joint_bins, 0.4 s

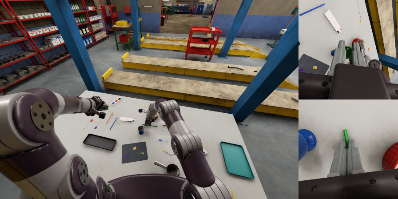R joints -16 72 -1 71 24 33 98, 563 9 15, 6 25 -97, 98 -21 1, 5. L joints 21 8 -2 128 67 27 -35, 474 252 336, 64 -20 -75, 47 -67 57, 14. Torso joints 790. Base. Camera 25 -1 811, 73 -2 -69, -3 -100 0

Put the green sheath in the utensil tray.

128 99 127 147 125 138 135 0 120 142 129 112 131 146 121 1 128 128 128 128
